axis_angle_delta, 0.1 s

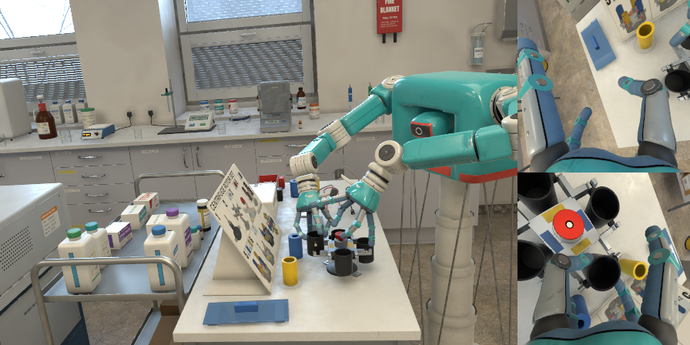R 558 71 111, 11 50 -86, 98 -21 1, 43, tips 0 -28 123, 75 0 122, 0 29 123, -84 0 118. L 579 266 209, 64 -11 -76, -17 -98 0, 58, tips 0 36 123, 96 0 109, 0 -36 124, -96 0 108. Base. Camera 1091 1239 679, -30 -91 -28, -94 33 -8

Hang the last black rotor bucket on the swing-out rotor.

right position: -0.2 0.1 -0.7; rotation: -0.18 -0.42 -0.89 0.1; gripper: 2.9; thumb: 0.0 1.8 -0.7; index: 0.0 0.0 0.0; middle: 0.0 -2.5 -1.2; ring: -0.2 0.0 -0.1
left position: 0.0 0.0 0.0; gripper: 5.8; thumb: 0.0 0.0 0.0; index: -0.1 0.0 0.1; middle: 0.0 0.0 0.0; ring: 0.0 0.0 0.0
base: 0.0 0.0 0.0
